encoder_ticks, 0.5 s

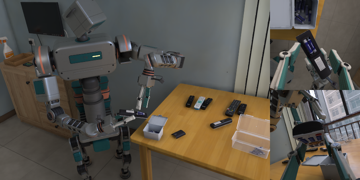R joints 29 -1 -43 77 -59 46 62, 534 197 136, 18 92 35, 98 -17 -8, 44. L joints 74 58 -53 117 -127 107 66, 545 264 192, 22 -31 -92, 67 -64 37, 72. Torso joints 224. Camera 1722 -11 923, -87 18 -46, 24 97 -8
2374,2042,1557,2921,1375,2575,2752,44,2887,2710,1446,3382,602,3262,2801,72,224

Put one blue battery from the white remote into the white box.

2375,2042,1557,2921,1375,2576,2751,34,2968,2575,1357,3189,574,3497,3054,72,224
